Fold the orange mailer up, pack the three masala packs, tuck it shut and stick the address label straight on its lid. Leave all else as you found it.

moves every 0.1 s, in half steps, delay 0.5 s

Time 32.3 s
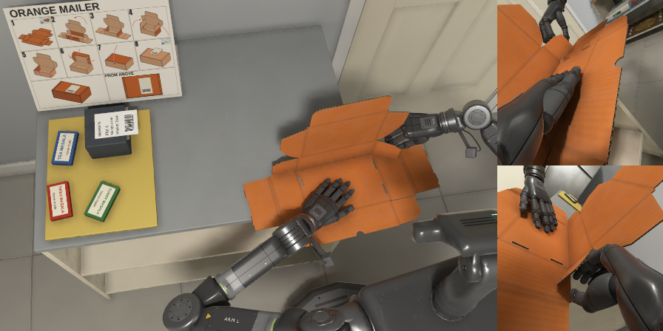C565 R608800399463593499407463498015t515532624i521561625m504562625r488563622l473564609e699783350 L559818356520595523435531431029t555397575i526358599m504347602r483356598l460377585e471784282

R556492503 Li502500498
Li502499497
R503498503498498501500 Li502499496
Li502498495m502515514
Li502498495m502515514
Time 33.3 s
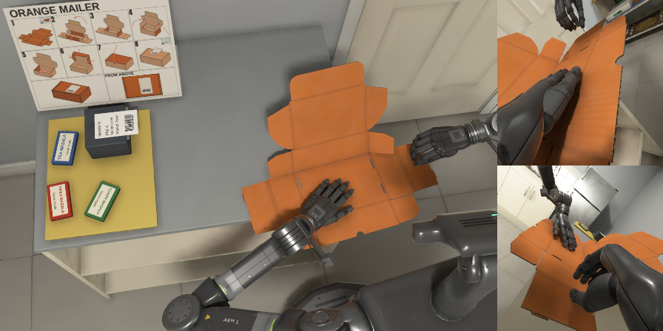C565 R623797389451586488416450480016t515532624i521562625m504562625r488562622l473564609e708780340 L559819356520595523435531430030t555397575i527356595m504346601r483355597l460377585e471784282

Li500499500
R501500502 Li500500501
Li500501502m503516515r500502502
Rt500496500i500503500m500504500r500504500l500504500 L499512498
R499490503t500491500i500509500m500509500r500509500l500509500 L499474498i500500499
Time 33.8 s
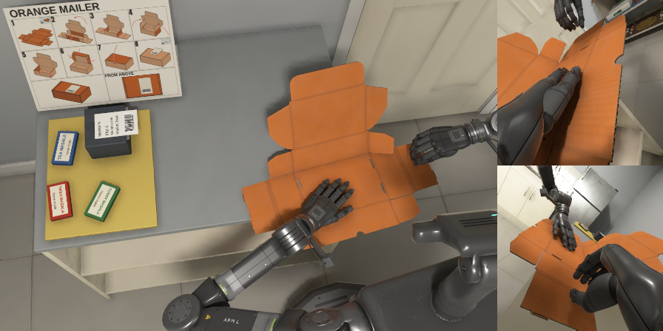C565 R623797389451586488416450480016t515532624i521562625m504562625r488562622l473564609e708781340 L559819356520595523435530430031t555397575i527356595m504346601r482354597l460377585e471784282

R499482503t500486500i500513500m500513500r500510500l500512500 L499440498i500500499
R500482500r500510500l500511500 L500442500i500501500m503514513r500499500
Rl500506500 L499468498i500501501m501505504r500499499
Rr500504500 Lm498489490
Lm498486487r500499498
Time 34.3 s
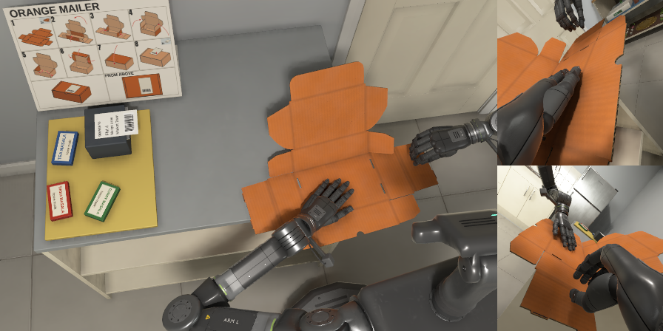C565 R623797389451586488416450480017t515531624i521563625m504563625r488563622l473565609e708781340 L559819356520595523435530430031t555397575i527356596m504346602r482355597l460377585e471784282

Lm498488488r500498497
Lm499495494
hold
R499498496 L498498501
Lr500497497
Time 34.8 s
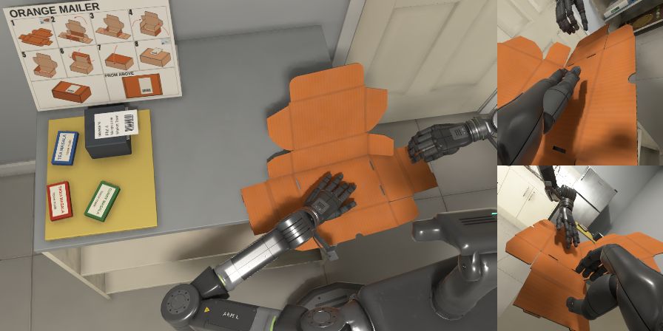C565 R623795390451586488416450480043t514517624i521576625m504576625r488576622l472578609e708780341 L559810356516597518434525429025t555397575i527357597m506355611r482357601l460377585e470781287

Lm500499500
L499500498r500497496
Lr500498497
Lm500500499r500499499
R499494498 L499494498m500499498r500501500
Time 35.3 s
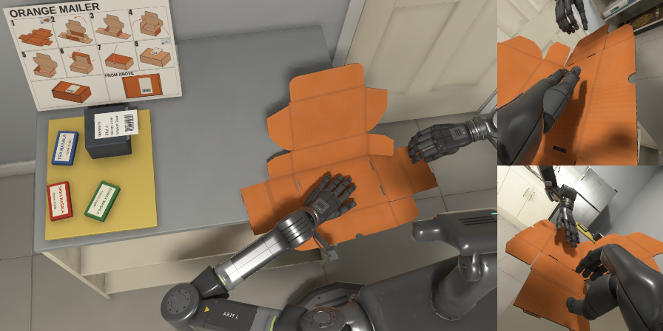C565 R623795390451586488416450480044t514517624i521576625m504576625r488577622l472578609e708780341 L558810356516597518434524429029t555397575i527357597m504347602r483358601l460377585e470781287

R499482498502500499500e490502497 L499482498e505490496
R499464496e481498494 L499464498m500499498e509476490
R499450496e474488492 L499450498m500498497e512462487
R499440496e475478496 L501440496e510456488
R499440498e478472497 L499442498m500497497e509454490
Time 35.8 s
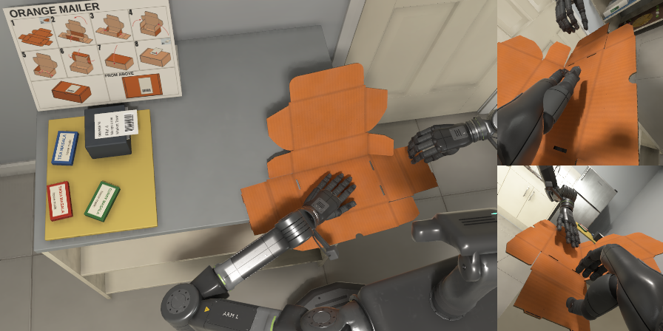C565 R623795389451586488416450480044t514517624i521576625m504576625r488577622l472578609e708780341 L558810356516597518434524429030t555397575i527357597m504346602r482354596l460377585e470781287

R500444500e480468499 L499446498e509456490
R499452498e482466496 L499452498m500497496e509456490
R499454498e483464495 L500454500m500498497e509454488
R497454499e483462495 L498454501m500500499e507452489
R498450501e484462497 L499452498m500501501e507454491
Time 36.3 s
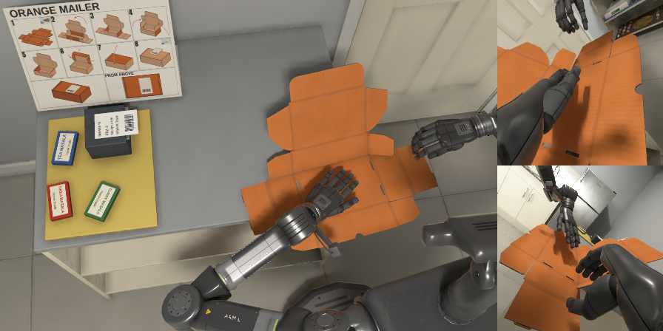C565 R623786389451587489416450480044t514517624i521576625m504576625r488577622l472578609e704778340 L558801356516597518434524429028t555397575i527357597m504349605r483356597l460377585e472775286

R498454501e484464497 L499452498m500501501e507456491
R500456500e484464497 L499456498e508458493
R499460498e483466495 L498460501e509460490
R499470498e483470493 L498472501e509466488
Re485486495 L499486498e507484491
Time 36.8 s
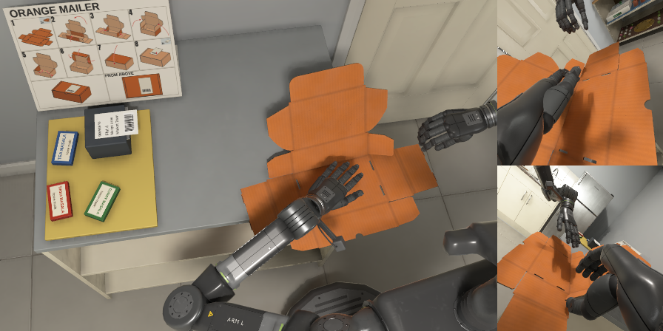C565 R623774389451587489416450480044t514517624i521576625m504576625r488577622l472578609e700769339 L558789356516597518434524429030t555397575i527357597m504346601r483356597l460377585e474763283

L499496498e505498496
hold
hold
R500496500500500500500
hold
